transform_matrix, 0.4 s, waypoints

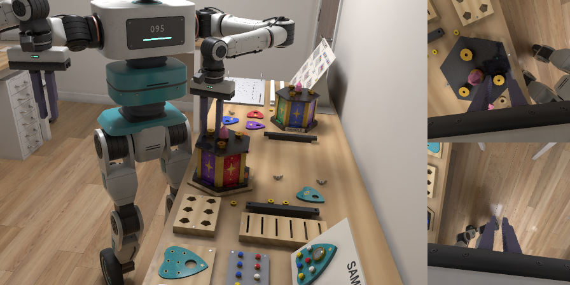R 350 -389 287, 0 0 -100, -48 -88 0, 16. L 390 71 157, 0 0 -100, -78 -62 0, 34. Base. Camera 1330 -503 683, -75 47 -46, 51 86 4
right matrix: 0.878 -0.478 0.002 0.350 -0.478 -0.878 -0.002 -0.389 0.003 0.001 -1.000 0.287; gripper: 0.016
left matrix: 0.623 -0.782 -0.001 0.390 -0.782 -0.623 -0.002 0.071 0.001 0.002 -1.000 0.157; gripper: 0.034
base: 0.000 0.000 0.000

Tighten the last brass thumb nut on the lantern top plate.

left matrix: 1.000 -0.007 0.002 0.390 -0.007 -1.000 -0.001 0.070 0.002 0.001 -1.000 0.158
